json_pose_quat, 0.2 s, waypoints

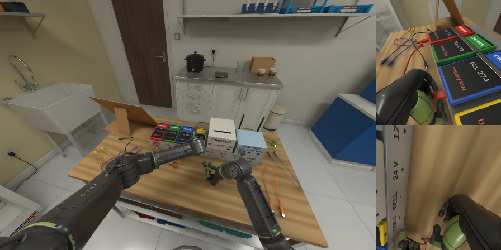R 472 -50 56, 52 79 -33, -14 -30 -94, 9, tips 18 29 106, 18 64 107, 6 43 74, -10 40 66, -22 39 60. L 582 67 27, 43 -12 -89, -8 -99 10, 15, tips 17 -26 107, 17 -68 108, 7 -43 75, -10 -41 66, -21 -39 59. Base. Head 4 39. Camera 109 5 627, 77 5 -63, 7 -100 0
{"right": {"position": [0.472, -0.050, 0.056], "rotation": [0.549, -0.787, 0.217, -0.180], "gripper": 0.009, "thumb": [0.018, 0.029, 0.106], "index": [0.018, 0.064, 0.107], "middle": [0.006, 0.043, 0.074], "ring": [-0.010, 0.040, 0.066], "little": [-0.022, 0.039, 0.060]}, "left": {"position": [0.582, 0.067, 0.027], "rotation": [0.057, 0.973, -0.026, 0.223], "gripper": 0.015, "thumb": [0.017, -0.026, 0.107], "index": [0.017, -0.068, 0.108], "middle": [0.007, -0.043, 0.075], "ring": [-0.010, -0.041, 0.066], "little": [-0.021, -0.039, 0.059]}, "base": [0.000, 0.000, 0.000], "head": [0.067, 0.680]}

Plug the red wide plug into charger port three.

{"right": {"position": [0.471, -0.050, 0.056], "gripper": 0.010, "index": [0.017, 0.064, 0.107], "little": [-0.021, 0.039, 0.060]}, "left": {"position": [0.576, 0.069, 0.038], "gripper": 0.014, "thumb": [0.017, -0.027, 0.107], "index": [0.017, -0.067, 0.108], "ring": [-0.010, -0.040, 0.069]}}
